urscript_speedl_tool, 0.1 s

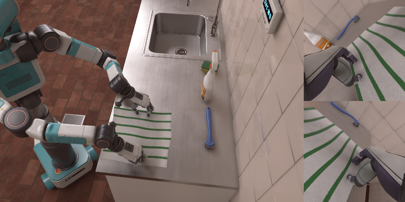R -77 1036 509, 2 100 0, 99 -2 -12, 42, tips 15 20 122, 23 76 123, 6 76 123, -9 31 78, -18 32 71. L -48 1037 757, 2 100 0, -99 2 11, 42, tips 15 -19 122, 23 -76 123, 6 -76 123, -9 -31 78, -18 -32 70. Camera 1052, 0 78 63, 100 0 0

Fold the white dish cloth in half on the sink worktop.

speedl(in_tool([0.001, 0.001, 0.006, 0.00, 0.00, 0.00]), a=5) # right
rq_move(140) # right
set_thumb([0.000, 0.000, 0.000]) # right
set_index([0.000, -0.011, 0.000]) # right
set_middle([0.000, 0.000, 0.000]) # right
set_ring([0.000, 0.000, 0.000]) # right
set_little([0.000, 0.000, 0.000]) # right
speedl(in_tool([0.000, 0.000, 0.000, 0.00, 0.00, 0.00]), a=5) # left
rq_move(140) # left
set_thumb([0.000, 0.000, 0.000]) # left
set_index([0.000, 0.000, 0.000]) # left
set_middle([0.000, 0.000, 0.000]) # left
set_ring([0.000, 0.000, 0.000]) # left
set_little([0.000, 0.000, 0.000]) # left
